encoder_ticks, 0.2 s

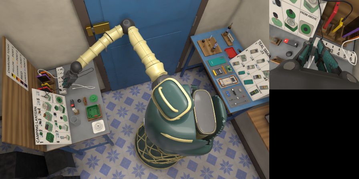R joints 111 64 60 109 79 40 26, 821 -337 969, 57 26 -78, 41 -91 -1, 15. Torso joints 634. Base. Camera 252 319 2322, 1 -41 -91, -100 1 -1
3312,2781,2728,3283,2947,2505,2343,15,634,0,0,2048

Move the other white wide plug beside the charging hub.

3252,2787,2718,3293,2839,2438,2411,0,635,0,0,2048
